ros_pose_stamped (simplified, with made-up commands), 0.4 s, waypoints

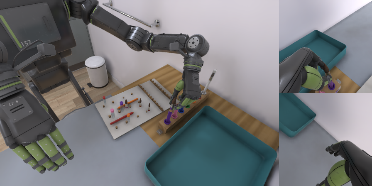R 524 -131 244, 0 0 -100, 100 0 0, 96, tips 15 -12 123, 21 106 124, 4 106 125, -13 107 122, -28 104 102. L 632 228 166, -23 -38 -90, -87 50 1, 1, tips 15 -37 124, 16 -59 125, 6 -45 63, -10 -42 56, -22 -41 51. Base. Camera 769 -98 570, -48 49 -73, 70 71 2
right_pose: {position: {x: 0.5244, y: -0.1310, z: 0.2445}, orientation: {x: -0.707, y: -0.707, z: 0.001, w: 0.000}}
right_gripper: {position: 0.0960}
right_thumb: {thumb_x: 0.0149, thumb_y: -0.0120, thumb_z: 0.1231}
right_index: {index_x: 0.0211, index_y: 0.1056, index_z: 0.1242}
right_middle: {middle_x: 0.0039, middle_y: 0.1063, middle_z: 0.1253}
right_ring: {ring_x: -0.0125, ring_y: 0.1067, ring_z: 0.1216}
right_little: {little_x: -0.0282, little_y: 0.1044, little_z: 0.1022}
left_pose: {position: {x: 0.6321, y: 0.2279, z: 0.1657}, orientation: {x: 0.489, y: -0.842, z: 0.111, w: 0.200}}
left_gripper: {position: 0.0007}
left_thumb: {thumb_x: 0.0151, thumb_y: -0.0366, thumb_z: 0.1242}
left_index: {index_x: 0.0157, index_y: -0.0593, index_z: 0.1251}
left_middle: {middle_x: 0.0063, middle_y: -0.0453, middle_z: 0.0628}
left_ring: {ring_x: -0.0099, ring_y: -0.0420, ring_z: 0.0560}
left_little: {little_x: -0.0218, little_y: -0.0414, little_z: 0.0506}
base: {forward: 0.0000, left: 0.0000, turn_left: 0.000}

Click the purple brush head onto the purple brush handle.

right_pose: {position: {x: 0.5242, y: -0.1310, z: 0.2445}, orientation: {x: -0.707, y: -0.707, z: 0.000, w: 0.000}}
left_pose: {position: {x: 0.6315, y: 0.2290, z: 0.1609}, orientation: {x: 0.489, y: -0.842, z: 0.112, w: 0.198}}
left_gripper: {position: 0.0000}
left_thumb: {thumb_x: 0.0161, thumb_y: -0.0469, thumb_z: 0.1206}
left_index: {index_x: 0.0175, index_y: -0.0498, index_z: 0.1218}
left_middle: {middle_x: 0.0062, middle_y: -0.0454, middle_z: 0.0629}
left_ring: {ring_x: -0.0101, ring_y: -0.0422, ring_z: 0.0559}
left_little: {little_x: -0.0211, little_y: -0.0405, little_z: 0.0513}
base: {forward: -0.0005, left: 0.0005, turn_left: 0.000}
